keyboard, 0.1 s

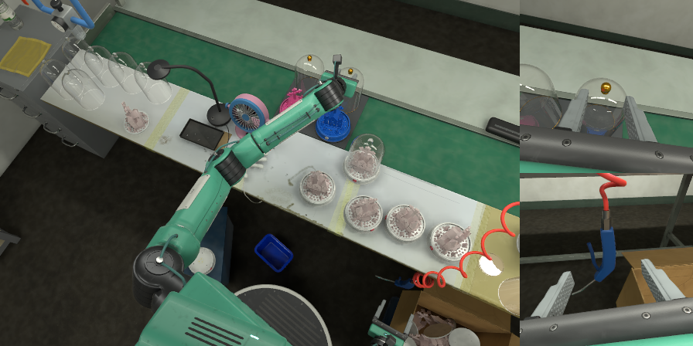R 320 1418 43, 52 30 80, 85 -16 -50, 88. L 174 1039 777, 38 55 75, 89 0 -45, 46. Base. Camera 2012, -11 92 38, 99 11 0

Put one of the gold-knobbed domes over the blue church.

L> d1 f2 w3
